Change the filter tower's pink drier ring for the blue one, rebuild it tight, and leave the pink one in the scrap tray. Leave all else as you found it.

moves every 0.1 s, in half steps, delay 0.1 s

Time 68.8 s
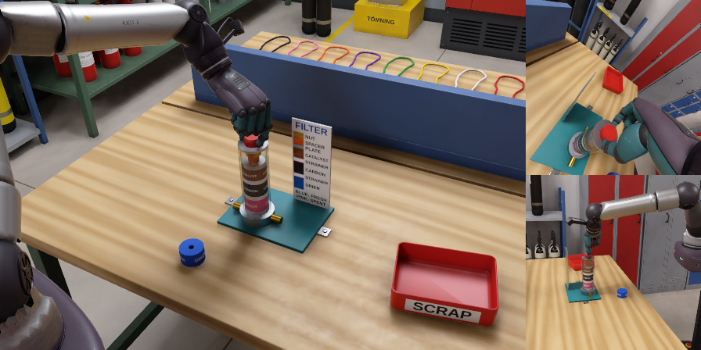C536 R486639476500600500587500451014t517526624i515565625m507545563r490543556l478541551e395564431

R501496498502360501500
R500498500500354500500
R500498500503362500500
R498498499503376500500
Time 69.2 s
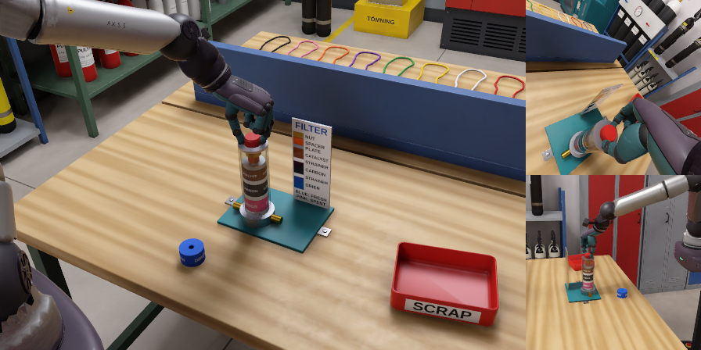C536 R487639476498600499598502520014t517526624i515565625m507545563r490543556l478541551e403545416

R497498500503388500500t498528490e656416392
R496496502503396500500e656442399
R497496500503402500500e651464406
R497496500503406500500e643482417
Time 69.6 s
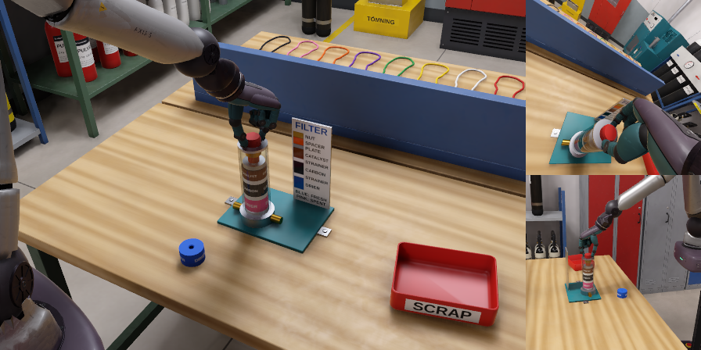C536 R487639476499600499569501572014t516527624i515565625m507545563r490543556l478541551e426534401

R497496500502404501500
R497496500502400501500
R497494500502394501500e631526445
R497494500503380502500
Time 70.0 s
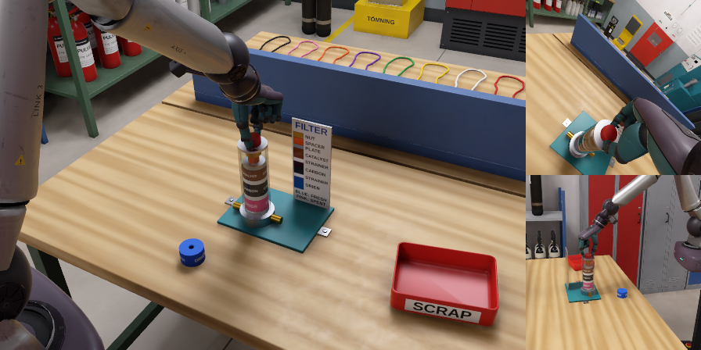C536 R487639477500600499525501597014t514527624i515566625m507545563r490543556l478541551e446534391

R497494500502366504500
R497494500502354504500
R498494499500350503500e600590535
R498494499502348501500
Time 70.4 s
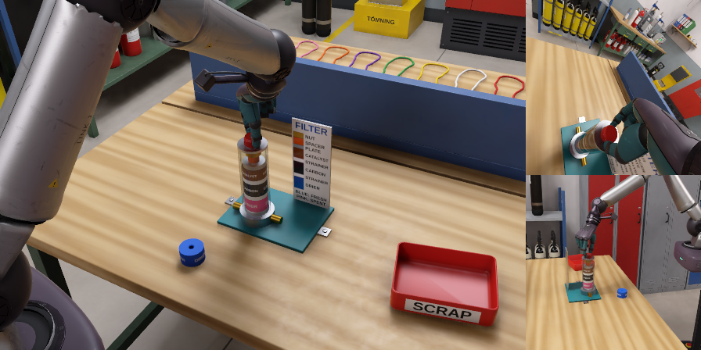C536 R487639477500600499456501590014t513526624i515565625m507545563r490543556l478541551e464545390

R498494499502348501500
R498494499500348500500
R498494499499352502500t504528490
R498494499497386500500
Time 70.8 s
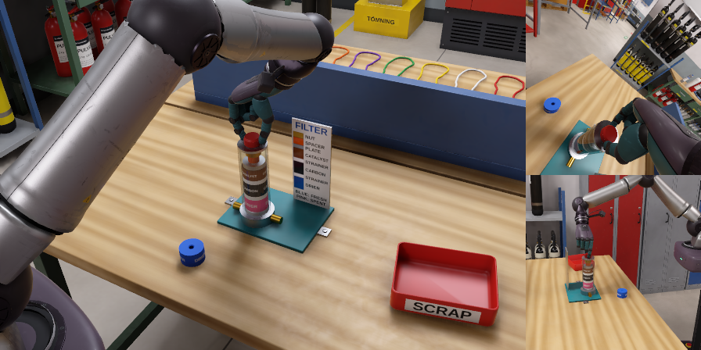C536 R486639477500600501405500530014t513526624i515565625m507545563r490543556l478541551e473561402

R498494499497430500500
hold
hold
hold
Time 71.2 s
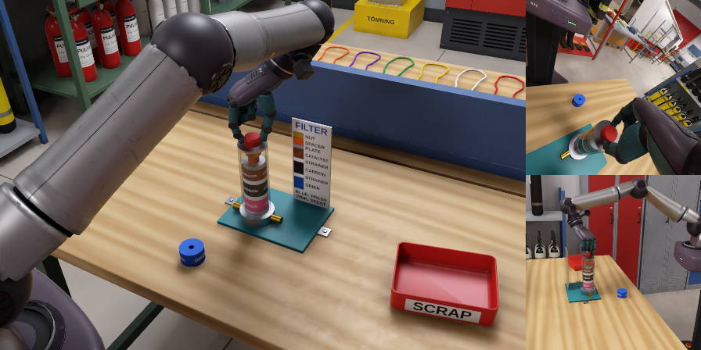C536 R486639477499600500400499491014t515526624i515565625m507545563r490543556l478541551e473568409

hold
R498498499500500500500
hold
hold
hold
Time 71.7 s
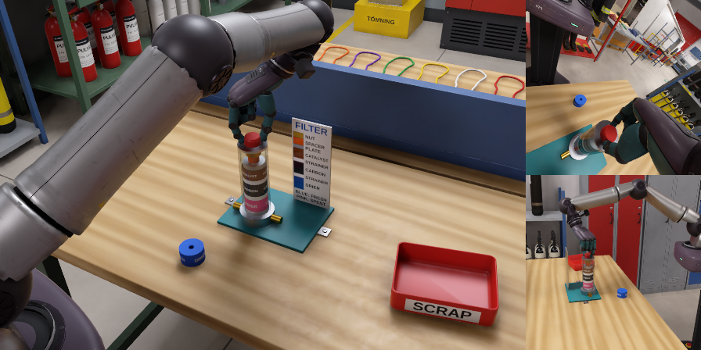C536 R486639477499600500401499490014t515526624i515565625m507545563r490543556l478541551e473569409

Rt502526491i505473489
R498496499t501513497i502486496
R497496498500510497500t501500500i499500500
R500496497500552497500t502497500i496502500
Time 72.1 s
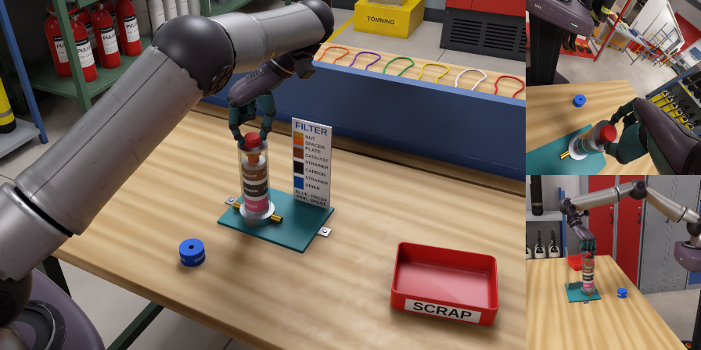C536 R486639477499600500400499491015t513526624i517566626m507545563r490543556l478541551e473568409

R500496500500600497500t502496500i498504500
R501496498501638498500t502492499i499508499m500499503r500499502l500499501
R500498497500656500500t501494500i499508499m500499507r500499504l501497503
R500498497500664500500t500497500i499505500m500498507l500498505
